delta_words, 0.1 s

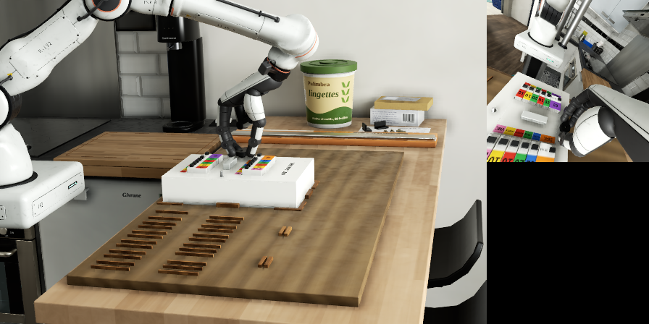R -18 443 1830, -1 100 -2, -85 0 53, 21, tips 20 46 176, 34 89 178, 8 88 178, -14 61 80, -31 60 72. Base. Camera 544, -1 25 97, 100 4 0

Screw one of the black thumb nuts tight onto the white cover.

R right 0 tipaway 0 open 9t500493500i500507500m500507500r500499502l500499502 B500500500
